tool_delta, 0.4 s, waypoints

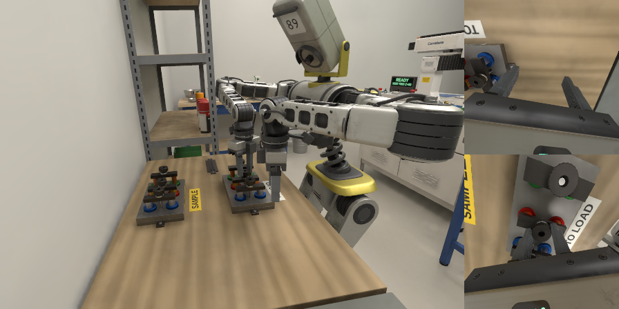R 31 350 808, 0 100 0, 76 0 65, 33. L 98 307 585, 0 100 0, -8 0 -100, 80. Base. Camera 440, -1 33 94, 100 4 0

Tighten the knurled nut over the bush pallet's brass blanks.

R500500500500500404515 B500500500
